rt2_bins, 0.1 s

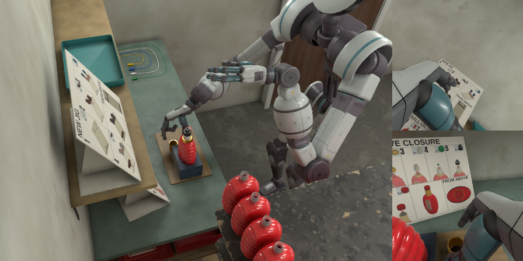R 744 -152 886, 31 43 -85, 82 -57 0, 41, tips 22 16 153, 21 100 155, 9 54 93. L 634 24 1382, 61 -78 -14, -77 -54 -35, 119, tips 21 14 152, 30 -130 154, 6 -130 154. Base. Camera 1239 911 2188, -34 -59 -73, -88 48 3

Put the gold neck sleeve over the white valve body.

0 128 128 127 128 128 128 168 128 128 128 128 128 128 128 128 128 128 128 128 128 128 128 0 128 128 128 128 128 128 128 128 128 128 128 128
